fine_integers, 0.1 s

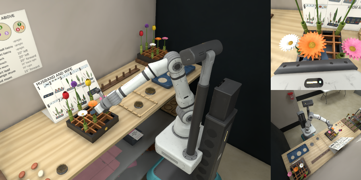R 466 422 147, 70 20 -69, 26 -96 -2, 26. Base. Camera -425 988 1034, 56 -59 -58, -74 -67 -2
46574,42238,14706,-27569,-3616,-11820,2585,0,0,0

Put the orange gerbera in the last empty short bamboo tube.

45374,41854,14682,-27568,-3614,-11820,2585,12,3,3
